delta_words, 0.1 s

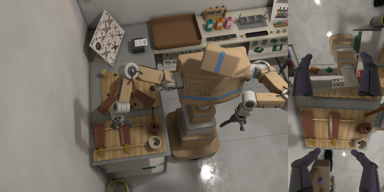R -236 1443 513, 0 100 0, 99 0 12, 82, tips 0 -50 146, 0 49 147. L 474 1439 515, 0 100 0, -99 0 -11, 126, tips 0 75 146, 0 -74 147. Base. Camera 1754, -6 89 45, 100 7 0

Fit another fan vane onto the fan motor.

R left 11 tipnear 1 close 3t500503500i500498500 L right 1 B500500500
